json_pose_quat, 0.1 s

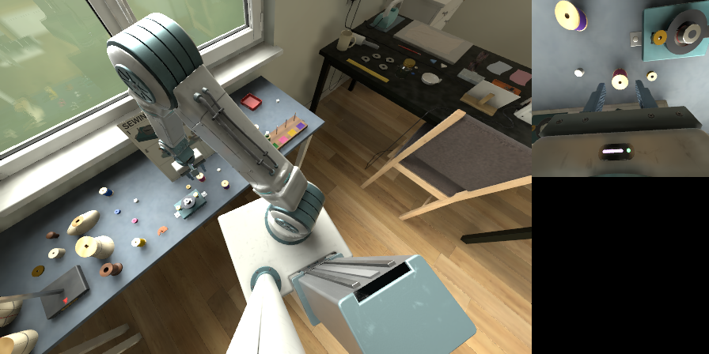R 420 251 65, 1 1 -100, -29 96 0, 52. Base. Camera -21 125 764, 39 -18 -91, -42 -91 0
{"arm": {"position": [0.420, 0.251, 0.065], "rotation": [0.003, -0.148, 0.989, 0.002], "gripper": 0.052}, "base": [0.000, 0.000, 0.000]}

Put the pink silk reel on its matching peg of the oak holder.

{"arm": {"position": [0.420, 0.251, 0.059]}}
